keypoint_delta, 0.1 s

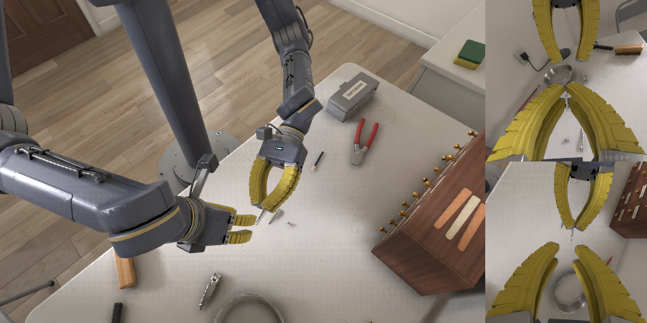R -40 530 172, 44 86 24, 84 -31 -44, 27. L 7 559 213, -38 29 -88, -84 28 46, 1. Camera 699, -5 86 51, 100 6 0

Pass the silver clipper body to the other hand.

R510517504508497498499499500 L493495502500495498492497502
